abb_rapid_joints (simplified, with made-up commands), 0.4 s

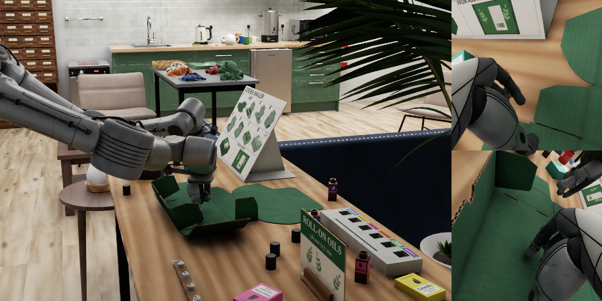R joints 60 40 -75 95 78 -41 -15, 633 -38 13, 2 1 -100, 22 97 1, 48, tips 10 -3 127, 18 76 129, 7 47 80, -11 44 71. L joints 44 21 -38 80 22 -102 88, 705 180 34, -18 -19 -96, -65 -72 26, 28, tips 15 -20 122, 16 -82 124, 7 -47 80, -11 -43 71. Torso joints 721. Base. Camera 330 -1430 571, 26 93 -26, 96 -27 -1
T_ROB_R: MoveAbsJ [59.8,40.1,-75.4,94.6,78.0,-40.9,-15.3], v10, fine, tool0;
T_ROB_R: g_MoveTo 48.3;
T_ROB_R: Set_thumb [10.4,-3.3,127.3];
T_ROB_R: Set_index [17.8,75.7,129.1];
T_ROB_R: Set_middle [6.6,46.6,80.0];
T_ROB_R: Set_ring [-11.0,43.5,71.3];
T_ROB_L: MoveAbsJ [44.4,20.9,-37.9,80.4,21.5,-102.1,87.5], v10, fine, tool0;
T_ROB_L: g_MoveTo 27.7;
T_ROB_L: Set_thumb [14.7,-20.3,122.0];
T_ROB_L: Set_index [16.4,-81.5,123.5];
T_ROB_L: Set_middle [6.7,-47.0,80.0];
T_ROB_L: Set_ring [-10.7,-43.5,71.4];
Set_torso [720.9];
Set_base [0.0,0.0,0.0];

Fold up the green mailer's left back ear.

T_ROB_R: MoveAbsJ [58.8,39.5,-76.1,93.0,78.5,-40.5,-16.8], v30, fine, tool0;
T_ROB_R: g_MoveTo 44.7;
T_ROB_R: Set_thumb [11.2,-0.1,127.8];
T_ROB_R: Set_index [18.1,76.3,131.7];
T_ROB_R: Set_middle [6.8,46.7,80.5];
T_ROB_R: Set_ring [-11.0,43.5,70.6];
T_ROB_L: MoveAbsJ [43.7,20.3,-38.8,78.2,20.3,-99.5,88.1], v50, fine, tool0;
T_ROB_L: g_MoveTo 27.5;
T_ROB_L: Set_thumb [15.0,-20.7,122.0];
T_ROB_L: Set_index [16.2,-80.5,123.2];
T_ROB_L: Set_middle [6.4,-46.9,80.4];
T_ROB_L: Set_ring [-10.7,-43.5,71.9];
Set_torso [719.6];
